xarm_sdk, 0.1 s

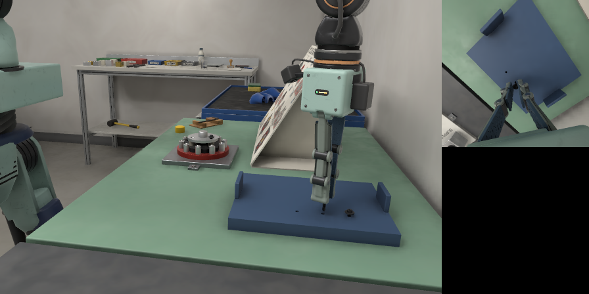R 702 -128 915, 0 0 -100, 45 89 0, 14. Base. Camera 623 -681 1137, -14 95 -29, 99 15 2
arm.set_servo_cartesian([701.9, -127.5, 915.4, 179.9, 0.1, 153.4])
arm.set_gripper_position(88)
base.move(0.0, 0.0, 0.0)

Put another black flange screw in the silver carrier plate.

arm.set_servo_cartesian([699.8, -125.6, 948.4, 180.0, -0.1, 153.4])
arm.set_gripper_position(65)
